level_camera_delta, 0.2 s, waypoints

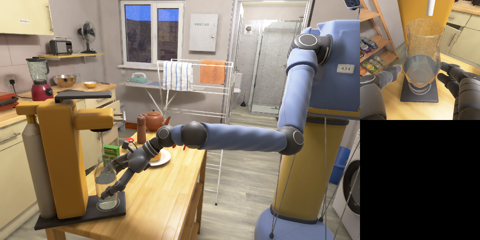R -236 467 628, -77 61 -20, -25 1 97, 90, tips 0 -57 177, 15 55 178, -15 55 178. Camera 572, 1 34 94, 100 -3 0

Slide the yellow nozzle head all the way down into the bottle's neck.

R504497501500500500501t500499500i500501500m500501500
